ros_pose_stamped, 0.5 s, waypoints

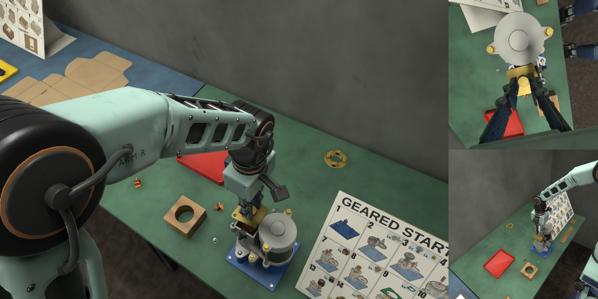R 441 46 1048, -1 0 -100, -100 0 1, 23. Base. Camera 163 -159 1719, 45 42 -79, 58 -81 -10
pose: {position: {x: 0.4414, y: 0.0458, z: 1.0477}, orientation: {x: 0.707, y: -0.707, z: -0.004, w: 0.002}}
gripper: {position: 0.0232}
base: {forward: 0.0000, left: 0.0000, turn_left: 0.000}

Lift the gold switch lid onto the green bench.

pose: {position: {x: 0.5386, y: 0.0365, z: 1.0342}, orientation: {x: 0.664, y: -0.748, z: -0.002, w: 0.002}}
gripper: {position: 0.0135}
base: {forward: -0.0001, left: 0.0001, turn_left: 0.000}
